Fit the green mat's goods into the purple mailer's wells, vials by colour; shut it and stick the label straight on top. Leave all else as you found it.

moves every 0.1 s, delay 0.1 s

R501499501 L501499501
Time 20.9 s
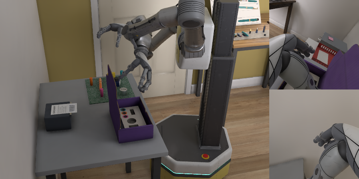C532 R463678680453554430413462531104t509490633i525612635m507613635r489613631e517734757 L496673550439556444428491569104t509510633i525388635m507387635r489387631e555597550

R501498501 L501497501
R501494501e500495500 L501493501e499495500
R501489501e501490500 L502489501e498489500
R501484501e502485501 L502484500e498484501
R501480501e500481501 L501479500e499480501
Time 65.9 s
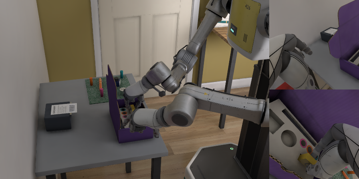C532 R497712558492595531402499478009t515530634i517563636m507549568r489546560e566685624 L505680477489591540596521480074t509510633i516388634m507453580r489457572e622636440

Rt500499500i499505500m500499508r500497507
Rt500502500m500499506r500498507
Rm500501504
Rt500503500m500500502r500500503
Rm500500502
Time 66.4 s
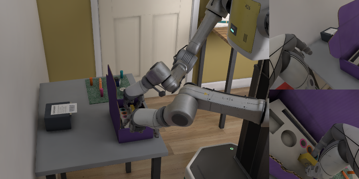C532 R497712558492595531402499478013t515529634i516570636m507547576r489543569e566685624 L505680477489591540596521480074t509510633i516388634m507453580r489457572e622636440

Rm500500502
Rm500500502
Rm500500502r500500501
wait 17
R501493502t500499500i500501500
R501486503t499496500i500505500
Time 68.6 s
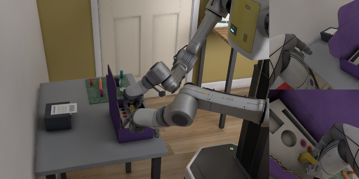C532 R497711558492595531402499478011t515531634i516570636m507547580r489543572e566685624 L505680477489591540596521480074t509510633i516388634m507453580r489457572e622636440

R500480508499500501500t499492500i500508500
R499477516499500503500t499492500i500508500
R496479531499499505500t499495500
R494484545499498506500e499506540
R494490552499498506500e502507548 L501498502
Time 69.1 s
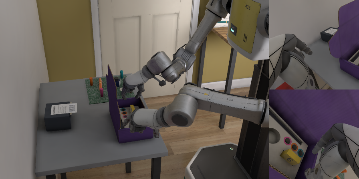C532 R495701570485595529403492477024t514522634i516579636m507547580r489543572e565687634 L505680477489591540596521480074t509510633i516388634m507453580r489457572e622636440

R494494553499498506500e505506548
R494497553500498505500e507504547
R493498552500499504500e508502546
R493499553
R493499553500500502500
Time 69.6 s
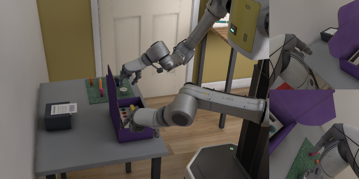C532 R491699598477593527405484474025t514522634i516579636m507547580r489543572e569689660 L505680477489591540596521480074t509510633i516388634m507453580r489457572e622636440

R492500553
R492501553500500500500e509493541
R492501552500500498500e507490540
R492501552501501498500e507489536
R492502552501502497500e507488533
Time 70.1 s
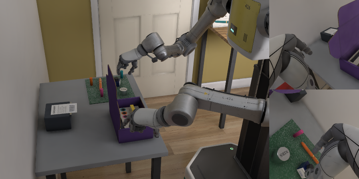C532 R486700623477594527405484474025t514522634i516579636m507547580r489543572e574686678 L505680477489591540596521480074t509510633i516388634m507453580r489457572e622636440

R492503552501502496500
R492503551501502496500
R493504547501502496500
R495506536501501496500
R497507525
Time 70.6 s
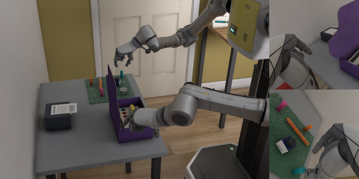C532 R482702649485594529403492477025t514522634i516579636m507547580r489543572e578680694 L505680477489591540596521480074t509510633i516388634m507453580r489457572e622636440

R498504513
hold
hold
hold
hold
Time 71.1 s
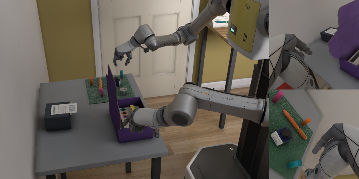C532 R481704653486594530403493477025t514522634i516579636m507547580r489543572e580678698 L505680477489591540596520480074t509510633i516388634m507453580r489457572e622636440

hold
R501500500
hold
hold
R501499500
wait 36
R502507500500501500500t501503500i500497500
R502514500t501507500i500494500
R502518500t501506500i500494500
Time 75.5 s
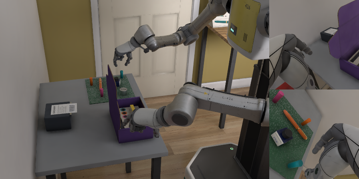C532 R482706653487594530403493478022t514524634i516578636m507547580r489543572e581679697 L505680477489591540596520480074t509510633i516388634m507453580r489457572e622636440

R501518501t501505500i500494500
R501516501t501504500i500494500
R501513500t501504500i500494500
R501508500t500504500i500493500
Rt501504500i501493500
